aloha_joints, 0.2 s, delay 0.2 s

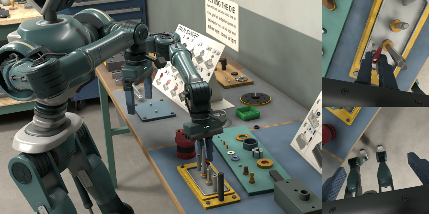R joints 106 41 -87 113 -74 97 -107, 392 -139 263, 0 0 -100, 0 -100 0, 110. L joints 86 -4 -104 51 -86 68 13, 564 -64 63, 12 -10 -99, -68 -73 0, 13. Torso joints 443. Base. Camera 1007 -1393 832, -37 84 -39, 92 38 -6
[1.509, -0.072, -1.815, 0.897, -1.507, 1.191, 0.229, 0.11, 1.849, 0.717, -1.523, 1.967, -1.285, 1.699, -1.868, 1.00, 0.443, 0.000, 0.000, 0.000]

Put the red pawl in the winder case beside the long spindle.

[1.503, -0.075, -1.821, 0.890, -1.512, 1.187, 0.266, 0.00, 1.849, 0.717, -1.523, 1.967, -1.285, 1.699, -1.868, 1.00, 0.443, 0.000, 0.000, 0.000]
